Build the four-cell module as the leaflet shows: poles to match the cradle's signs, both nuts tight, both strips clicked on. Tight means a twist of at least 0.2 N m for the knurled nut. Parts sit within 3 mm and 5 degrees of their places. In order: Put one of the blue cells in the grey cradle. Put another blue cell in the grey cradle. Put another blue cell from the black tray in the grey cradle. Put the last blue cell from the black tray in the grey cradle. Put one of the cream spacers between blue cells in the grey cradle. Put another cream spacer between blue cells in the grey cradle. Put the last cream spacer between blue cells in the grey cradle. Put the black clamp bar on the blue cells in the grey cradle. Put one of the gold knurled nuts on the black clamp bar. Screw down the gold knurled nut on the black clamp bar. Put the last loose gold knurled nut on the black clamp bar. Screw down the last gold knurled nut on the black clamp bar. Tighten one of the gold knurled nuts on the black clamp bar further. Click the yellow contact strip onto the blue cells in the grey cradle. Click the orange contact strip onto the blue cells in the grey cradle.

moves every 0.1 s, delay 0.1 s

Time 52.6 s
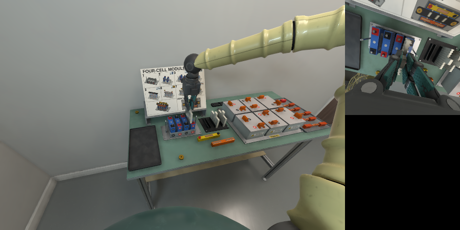C540 R527609397500600500598500521012e618507332

R499502500500499501500
R498506500
R499509500
R500513500
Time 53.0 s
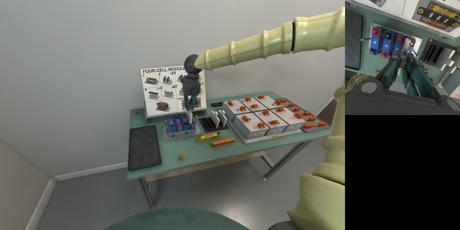C540 R527610397499600500598501522012e618508332

R500521500e500509507
R500529500e499512510
R500533500e497512511
R500531500500500501500
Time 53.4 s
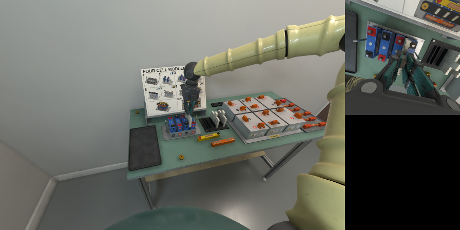C540 R527619397499600500598501521012e617511335

R500523499
R499514499
hold
R499501500
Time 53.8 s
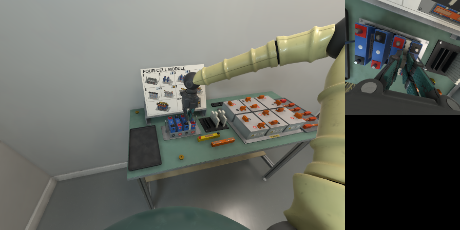C540 R527630397498600500598502522012e616515339

hold
hold
R500500500500500500514
R499500500500500500510
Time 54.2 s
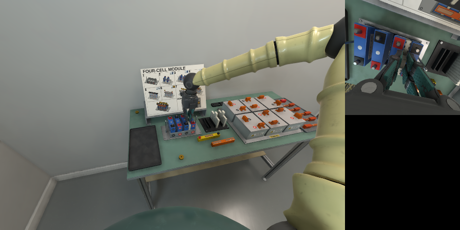C540 R527630397498600500598502521012e616515339

hold
hold
R500494500
R500485500
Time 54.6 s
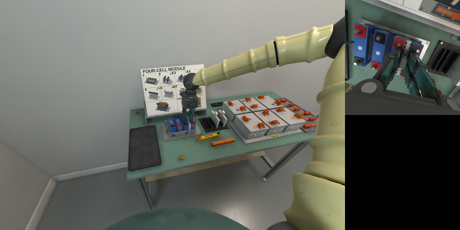C540 R527630397498600500598502521022e616515339

R507476502e510494490
R519469505500500499500e519496484
R535476510e526501482
R549493514e532509483
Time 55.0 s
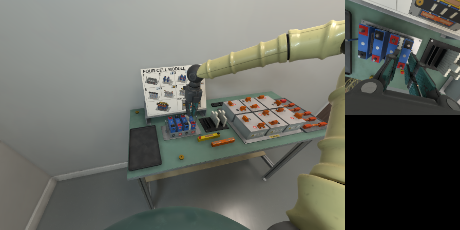C540 R533619399499600500598501522022e620512335

R556506517e534515484
R558510518e532518485
R555509516500500499504e528517486
R551508514e524515487
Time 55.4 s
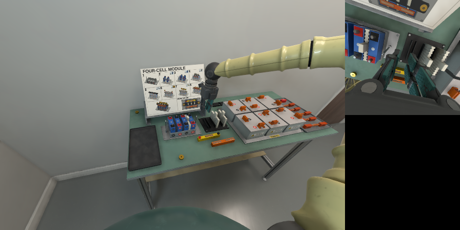C540 R557621406499600500598501521022e634518327

R542507512e518512490
R530505509e513509493
R516503505e506505497
R506501501
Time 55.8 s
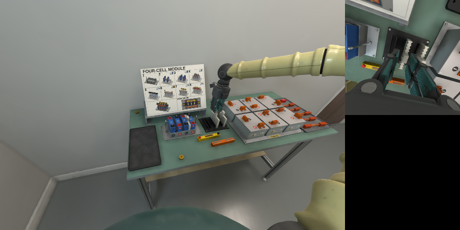C540 R574624411499600500598501521026e643524322

hold
hold
R499499500500500499500
R500505500
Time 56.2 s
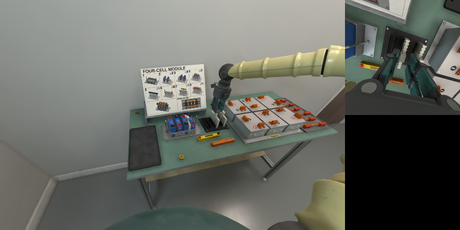C540 R575624411500600500598500521026e644525322

R500514499500500500500
R500519498
R500519499
R500513500e502507503
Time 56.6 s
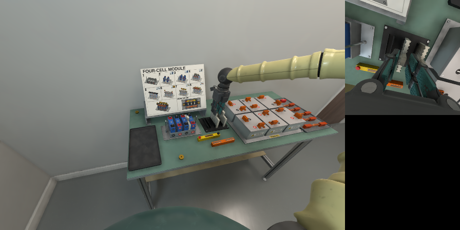C540 R575631410500600500598500522026e643526323

hold
hold
R499500499
hold
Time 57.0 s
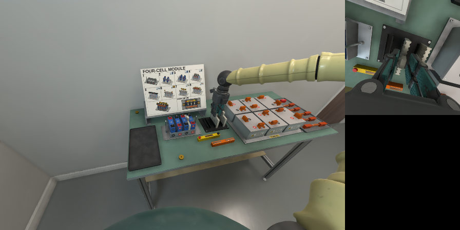C540 R575633410500600500598500521026e644528324

hold
R499499500500500500474
hold
hold
hold
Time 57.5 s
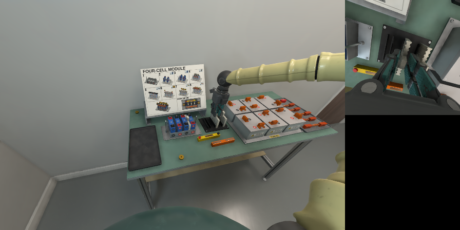C540 R575633410500600500598500521014e644528324

R500498499
R500490499
R499478499
R495463499e501488491
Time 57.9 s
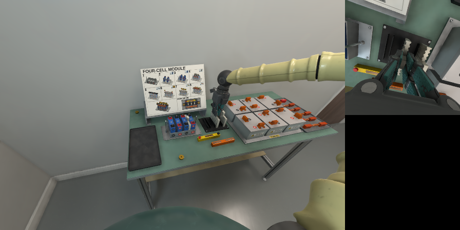C540 R575632410500600500598500521012e644527323

R489453497e499484490
R475453493e490479495
R461461489e482476501
R450472487e476477508
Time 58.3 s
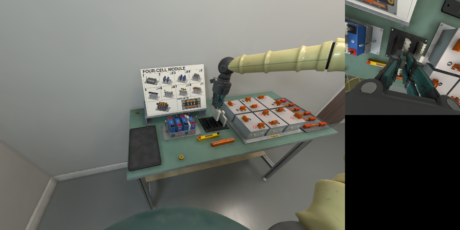C540 R569614409499600500598501521012e642520320

R445481485e471479512
R443485485e468480513
R443486484e467481513
R442485484e465481513
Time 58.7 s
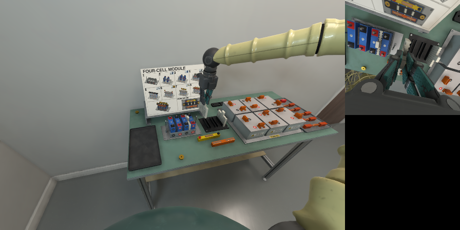C540 R547604403500600500598500521012e630510324

R442489485e463483513
R450504487e466490515
R461518490500500500500e472498517
R478523495e483504514
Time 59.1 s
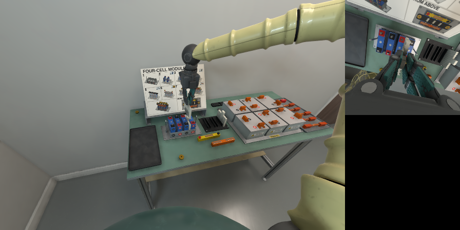C540 R523600397500600500598500521012e614503331

R493520498
R499512499
hold
hold
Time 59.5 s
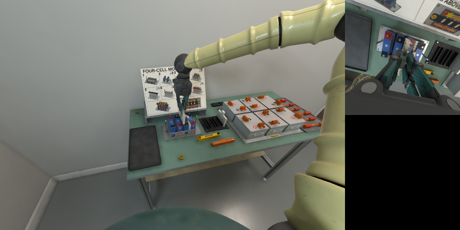C540 R516608395500600500598500521012e609504335

hold
R500503501500501501500
R501506501500501502500
R501510501
